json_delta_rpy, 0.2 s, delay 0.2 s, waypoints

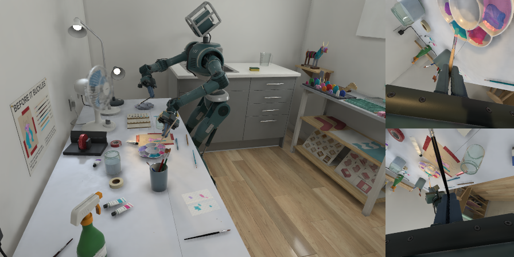R 449 275 205, -14 76 -63, -63 -56 -53, 3. L 421 666 112, 35 81 -47, -82 2 -58, 7. Base. Camera 572 1831 685, -23 -88 -42, -97 23 3

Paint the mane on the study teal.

{"right": {"position": {"x": -0.7, "y": 0.2, "z": -1.2}, "rotation": {"roll": -0.5, "pitch": -0.1, "yaw": 0.3}, "grip": 0.00}, "left": {"position": {"x": 10.5, "y": 26.3, "z": -30.0}, "rotation": {"roll": 0.0, "pitch": -0.1, "yaw": -0.2}, "grip": 0.00}, "base": {"forward": 0.0, "left": -0.2, "turn_left": 0.0}}
